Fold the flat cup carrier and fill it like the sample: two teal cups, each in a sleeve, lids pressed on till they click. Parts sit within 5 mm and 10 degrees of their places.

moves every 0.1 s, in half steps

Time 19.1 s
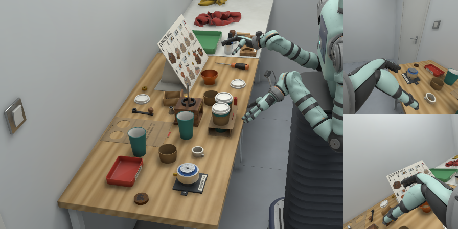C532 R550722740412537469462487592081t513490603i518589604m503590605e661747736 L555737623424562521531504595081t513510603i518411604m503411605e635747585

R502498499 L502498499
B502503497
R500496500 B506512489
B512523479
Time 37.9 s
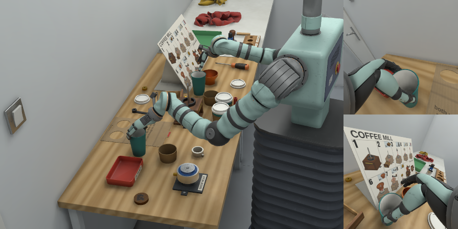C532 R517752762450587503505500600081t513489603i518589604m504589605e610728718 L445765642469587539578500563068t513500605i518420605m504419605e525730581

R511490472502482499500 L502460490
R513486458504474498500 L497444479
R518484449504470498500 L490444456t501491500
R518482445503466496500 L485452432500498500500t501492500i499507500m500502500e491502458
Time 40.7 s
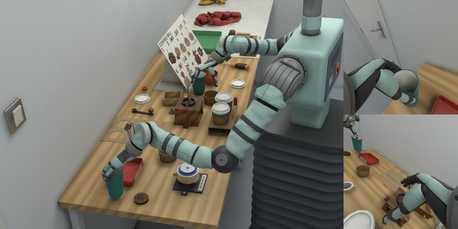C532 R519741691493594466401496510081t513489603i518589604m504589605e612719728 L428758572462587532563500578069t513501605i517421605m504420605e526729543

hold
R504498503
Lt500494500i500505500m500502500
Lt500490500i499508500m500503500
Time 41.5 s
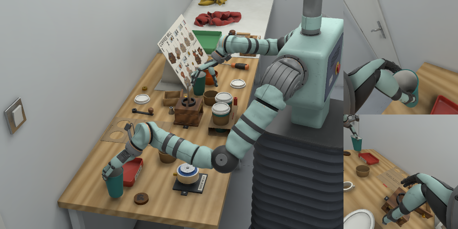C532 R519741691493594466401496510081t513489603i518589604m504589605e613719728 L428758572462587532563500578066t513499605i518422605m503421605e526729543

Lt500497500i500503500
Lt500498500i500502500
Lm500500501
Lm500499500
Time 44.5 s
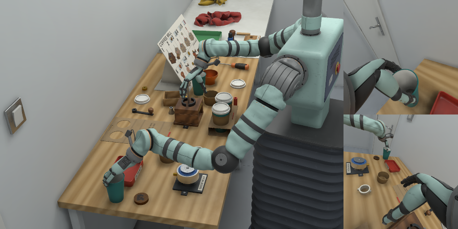C532 R507742673510595470405500467081t513489603i518589604m504589605e590715721 L428766572462587532563500578068t513501604i518421605m503420605e527729543

L503496501
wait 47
Lt500499500i500501500
Li500501500m500501500
Lt500501500i500499500m500499500
Lt500502500i500498500m500498500
Lt500502500i500497500m500497500
Lt500503500i500496500m500496500
Lt500507499i500493499m500492500
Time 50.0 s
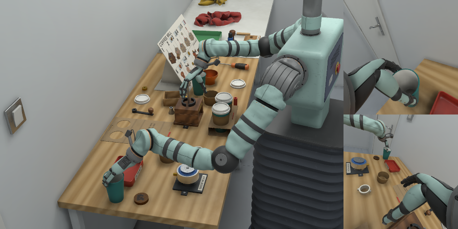C532 R507742673510595470405500467081t513489603i518589604m504589605e591715721 L428766572462587532563500578073t513504604i518418605m503418605e527729543

Lt500507499i500493499m500493500
hold
hold
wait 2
L503494501
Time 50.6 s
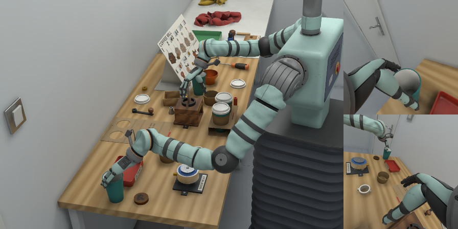C532 R507742673510595470405500467081t513489603i518589604m504589605e591715721 L428766572462587532563500578081t513511603i518411604m503411605e527729543

hold
L503492501
L505484502
L510476506
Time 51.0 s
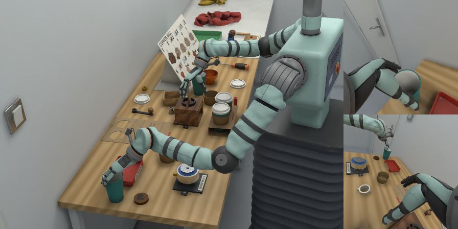C532 R507742673510595470405500467081t513489603i518589604m504589605e591715721 L428763573462587532563500578081t513511603i518411604m503411605e527729543

L520466519500504500500
L533464535501508502500
L549476556500512500500
L562490570500514500500e525522510
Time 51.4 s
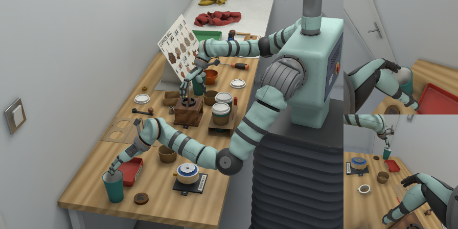C532 R507742673510595470405500467081t513489603i518589604m504589605e591715721 L436758582463586534568500573081t513511603i518411604m503411605e530732544

L568500576500516500500e528522511
L568506578500516500500e530524517
L568506578500516500500e530524521
L570504577500518500500e528522522
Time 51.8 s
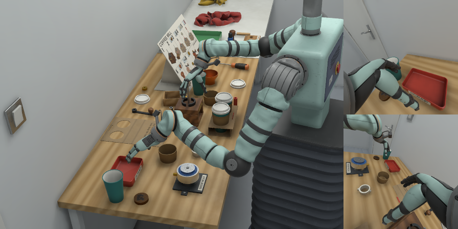C532 R507742673510595470405500467081t513489603i518589604m504589605e590715721 L450759597467586538575500566081t513511603i518411604m503411605e537738548

L568502578500518500500e526520525
L568502576500516500500e524518526
L567508574500516500500e523516525
L562520570500516500500e522512523
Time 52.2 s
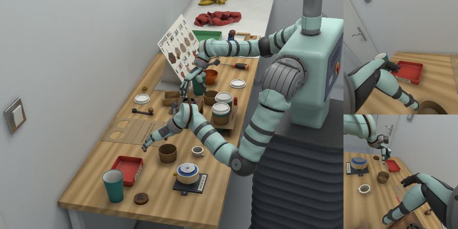C532 R507742673510595470405500467081t513489603i518589604m504589605e590715721 L466762616472587542584501554081t513511603i518411604m503411605e543742553

L558534565502516499500e519510517
L551538555502514499500e515508513
L536530538500510500500
R502496499 L522518523500506500500
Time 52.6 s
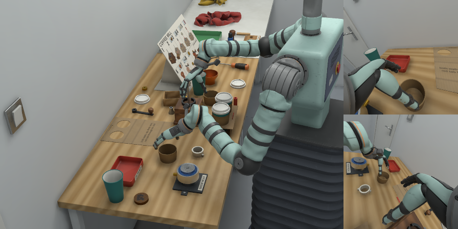C532 R507742673510595470405500467081t513489603i518589604m504589605e590715721 L475769627476586544588501547081t513511603i518411604m503411605e547744556

L511508510
hold
hold
L501496497500502500500
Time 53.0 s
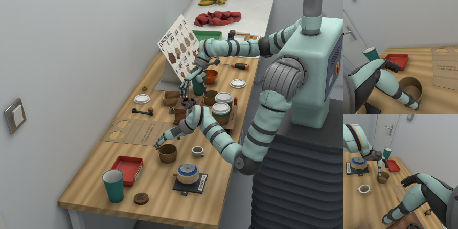C532 R507742673510595470405500467081t513489603i518589604m504589605e590715721 L477770628476586544589501546081t513511603i518411604m503411605e548744557

hold
hold
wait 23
L501512502
L499528503
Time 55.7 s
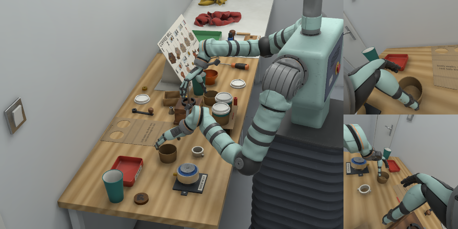C532 R507742673510595470405500467081t513489603i518589604m504589605e590715721 L476770628477586545589501545081t513511603i518411604m503411605e547744556

L500540504499500498500
L498546505
L500538504e492496502
L501526502
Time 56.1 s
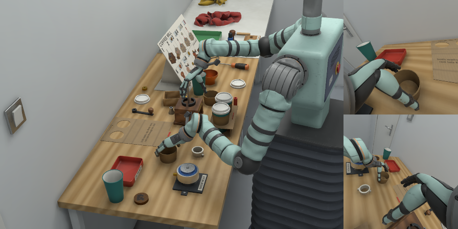C532 R507742673510595470405500468081t513489603i518589604m504589605e590715721 L476780629477587544589500545081t513511603i518411604m503411605e547744557

L500512500
hold
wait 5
Lt500499500i499502501
Lt500495501i499508501m500505500
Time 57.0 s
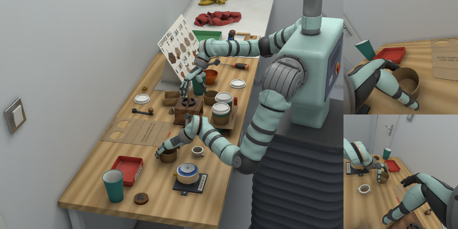C532 R507742673510595470405500467081t513489603i518589604m504589605e591715721 L476783629477587544589500545081t513511603i518411604m503411605e546743557

Lt500494501i500507501
Li500502500
Lt500496501i500497499m500505500
Lt500492502i500498500m500501500
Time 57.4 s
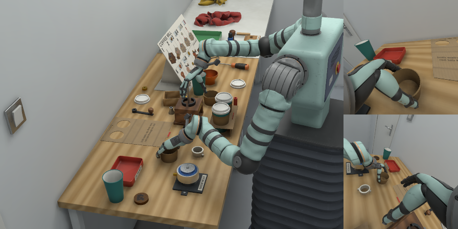C532 R507742673510595470405500467081t513489603i518589604m504589605e591715721 L476783629477587544589500545080t513508603i518416606m503416605e546743557

Lt500489502i500502500m500501500
Lt500487502i500507501m500501500
Li500508502
L502490499t500490501i500509502m500503500
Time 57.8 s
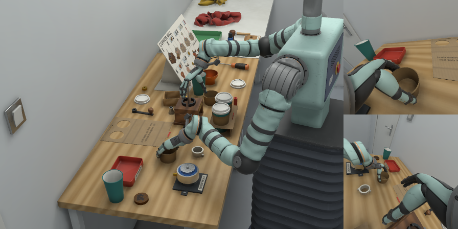C532 R507742673510595470405500467081t513489603i518589604m504589605e591715721 L476783629478587544589500545072t513502605i518416606m503418605e546743557

L502480499i499509502m500503500
L501464488500498500500
L501448471500494500500t501491501
L499440452500490500500e510502475
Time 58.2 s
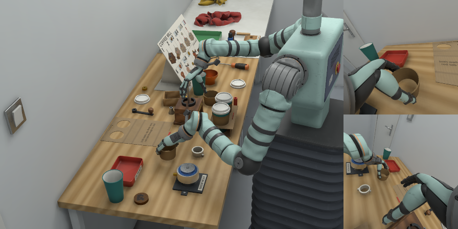C532 R507742673510595470405500467081t513489603i518589604m504589605e591715721 L475775626477587544588500547070t512501605i517418606m503420605e548744556

L498438435500488500500e511500468
L496442422500484500500e517500465
L494450414501484502500i500508501m500501500
L495466407498484501500
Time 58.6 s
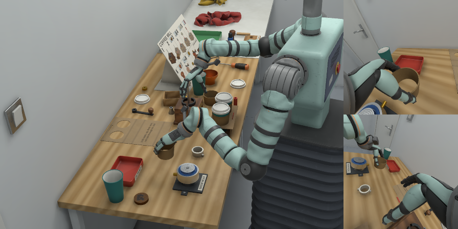C532 R507742673510595470405500467081t513489603i518589604m504589605e590715721 L474763610472586542583500556068t513501605i517419606m503421605e551744548

L496482404498484501500
L495494402500482500500t501490500m500501500e523488447
L494502401500482500500e522484443
L494516405500484500500e524484449
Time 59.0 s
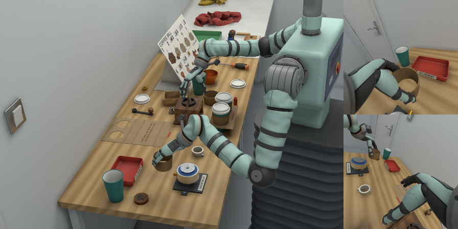C532 R507742673510595470405500467081t513489603i518589604m504589605e590715721 L473762591468587538576499565067t513500605i518420606m503421605e557741536

L494532410498484501500t500494500i500503500e527484454
L495542416498484501500t500496500i500501500m500499500e526484461
L498546421500484500500t500498500m500498500e523486469
L499540438500486500500i500499500e516490477
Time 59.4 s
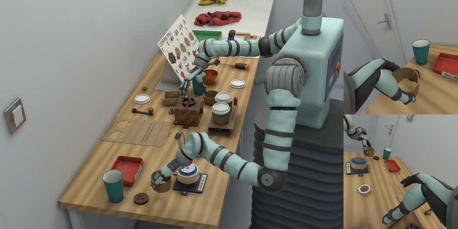C532 R507742673510595470405500468081t513489603i518589604m504589605e590715721 L471771569463587534566499575067t513499604i518419606m503420605e563738527

L500528458498490501500t500499500e509496487
L500514476m500499500
Lt500500501
hold
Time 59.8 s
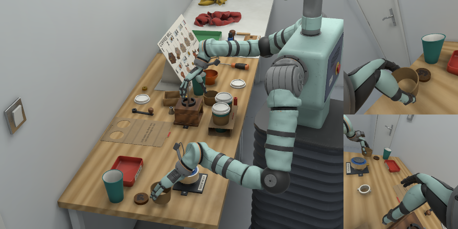C532 R507742673510595470405500467081t513489603i518589604m504589605e590715721 L470776562461587531563500578070t513500604i518417606m503419605e564737525

Lt500499500i500501500
Lt500497500i500502501
Lt501494500i500506501m500502500
Lt501492501i500508502
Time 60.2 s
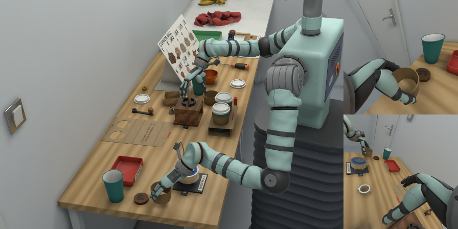C532 R507742673510595470405500467081t513489603i518589604m504589605e590715721 L470775563461587531563500578070t513500604i518417606m503419605e564737525

Lt501494501i500505501
Lt500495500
Lt500496500i499503500
Li499502500
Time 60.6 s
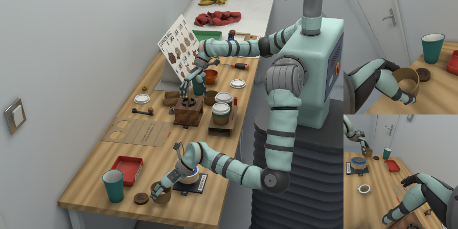C532 R507742673510595470405500467081t513489603i518589604m504589605e590715721 L470775563461587531563500578068t513500604i518418606m503421605e564737525

Lt500497501
Li500501500m500499500
Lt500498500i500501500m500498500
Lm500499500
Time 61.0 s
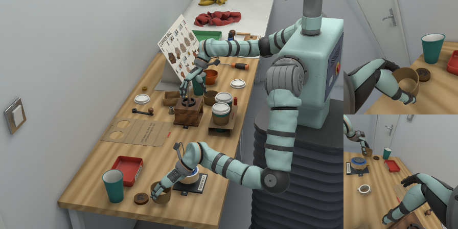C532 R507742673510595470405500467081t513489603i518589604m504589605e590715721 L470775563461587531563500578069t513500605i517418605m503420605e564737525

Li500501500
hold
Lt500499500i500501500
hold
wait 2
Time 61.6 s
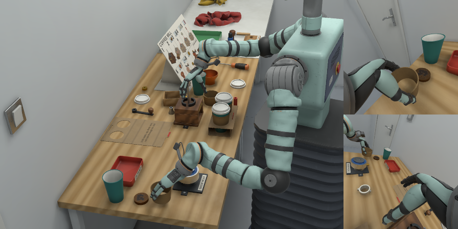C532 R507742673510595470405500467081t513489603i518589604m504589605e590715721 L470775563461587531563500578070t513501604i517418605m503419605e564737525

L503506501
L503516501i500500501
L502524499
L502526499
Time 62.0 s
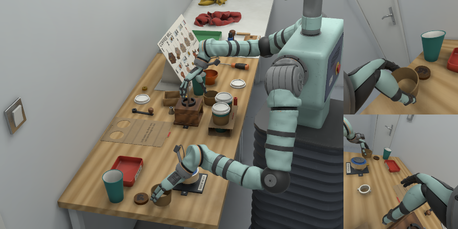C532 R507742673510595470405500467081t513489603i518589604m504589605e590715721 L470779563461587531563500577071t513501604i517416605m503419605e564737525

L503518501i500502500
L503508501
L502502499
hold
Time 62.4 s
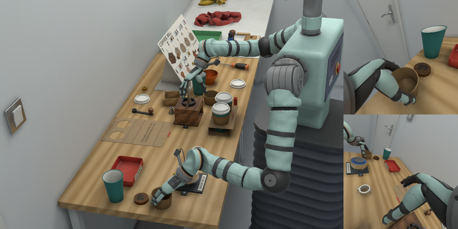C532 R507742673510595470405500467081t513489603i518589604m504589605e590715721 L470783563461587531563500577071t513501604i517416605m503419605e564738526

hold
hold
hold
hold
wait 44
